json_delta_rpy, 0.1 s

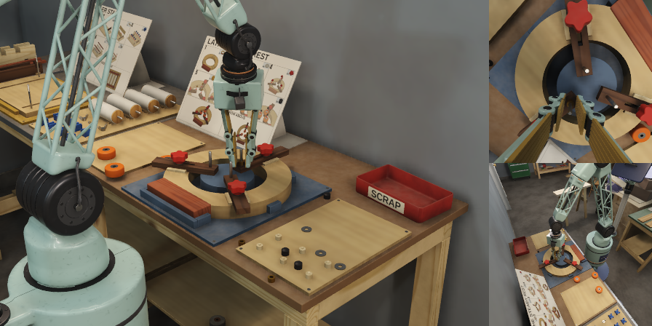R 60 -533 78, 9 -10 -99, 75 66 0, 25. Camera -1154 538 827, 67 -60 -43, -67 -74 -1

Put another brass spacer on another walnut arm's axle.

{"arm": {"position": {"x": 0.1, "y": -0.1, "z": 2.0}}}
